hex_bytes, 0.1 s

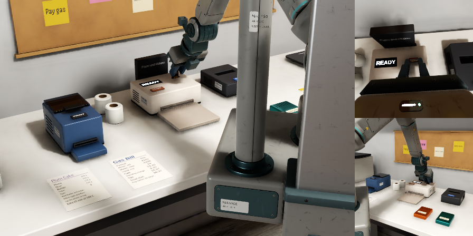R -7 557 1483, -32 76 56, 86 -2 52, 23. Camera 1414, -1 44 90, 100 1 0

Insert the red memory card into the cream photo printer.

7E880E80E800800800FFF
